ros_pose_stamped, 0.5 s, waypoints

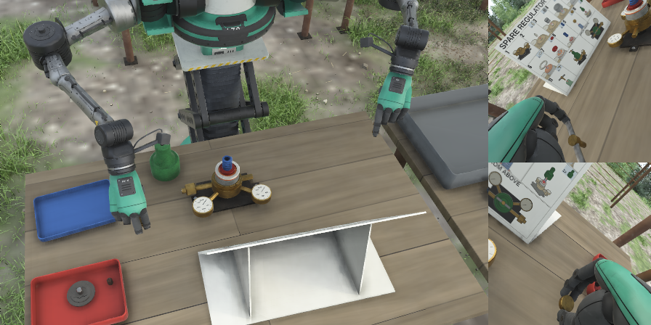R 589 -349 57, 0 1 -100, 100 0 0, 16, tips 15 31 125, 24 62 126, 6 62 125, -10 41 57, -21 41 52. L 505 288 142, -1 0 -100, -82 58 1, 43, tips 15 -8 125, 15 -85 125, 6 -45 63, -10 -43 56, -22 -42 51. Base. Camera 1217 -322 982, -61 21 -76, 29 96 4
right_pose: {position: {x: 0.5895, y: -0.3494, z: 0.0575}, orientation: {x: -0.706, y: -0.708, z: -0.001, w: 0.004}}
right_gripper: {position: 0.0163}
right_thumb: {thumb_x: 0.0146, thumb_y: 0.0307, thumb_z: 0.1246}
right_index: {index_x: 0.0239, index_y: 0.0616, index_z: 0.1255}
right_middle: {middle_x: 0.0063, middle_y: 0.0624, middle_z: 0.1253}
right_ring: {ring_x: -0.0097, ring_y: 0.0412, ring_z: 0.0573}
right_little: {little_x: -0.0215, little_y: 0.0407, little_z: 0.0521}
left_pose: {position: {x: 0.5046, y: 0.2882, z: 0.1417}, orientation: {x: 0.461, y: -0.887, z: -0.002, w: 0.004}}
left_gripper: {position: 0.0426}
left_thumb: {thumb_x: 0.0153, thumb_y: -0.0076, thumb_z: 0.1247}
left_index: {index_x: 0.0149, index_y: -0.0855, index_z: 0.1253}
left_middle: {middle_x: 0.0061, middle_y: -0.0448, middle_z: 0.0629}
left_ring: {ring_x: -0.0104, ring_y: -0.0434, ring_z: 0.0557}
left_little: {little_x: -0.0219, little_y: -0.0416, little_z: 0.0511}
base: {forward: 0.0000, left: 0.0000, turn_left: 0.000}

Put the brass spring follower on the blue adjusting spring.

right_pose: {position: {x: 0.5797, y: -0.3127, z: 0.1703}, orientation: {x: -0.706, y: -0.708, z: -0.001, w: 0.004}}
right_gripper: {position: 0.0016}
right_thumb: {thumb_x: 0.0160, thumb_y: 0.0429, thumb_z: 0.1214}
right_index: {index_x: 0.0232, index_y: 0.0548, index_z: 0.1235}
right_middle: {middle_x: 0.0060, middle_y: 0.0566, middle_z: 0.1233}
right_ring: {ring_x: -0.0104, ring_y: 0.0418, ring_z: 0.0567}
right_little: {little_x: -0.0213, little_y: 0.0413, little_z: 0.0507}
left_pose: {position: {x: 0.5043, y: 0.2884, z: 0.1420}, orientation: {x: 0.461, y: -0.887, z: -0.002, w: 0.004}}
left_gripper: {position: 0.0275}
left_thumb: {thumb_x: 0.0160, thumb_y: -0.0206, thumb_z: 0.1244}
left_index: {index_x: 0.0164, index_y: -0.0730, index_z: 0.1254}
left_middle: {middle_x: 0.0061, middle_y: -0.0449, middle_z: 0.0628}
left_ring: {ring_x: -0.0106, ring_y: -0.0437, ring_z: 0.0554}
left_little: {little_x: -0.0212, little_y: -0.0409, little_z: 0.0513}
base: {forward: 0.0001, left: 0.0000, turn_left: 0.000}
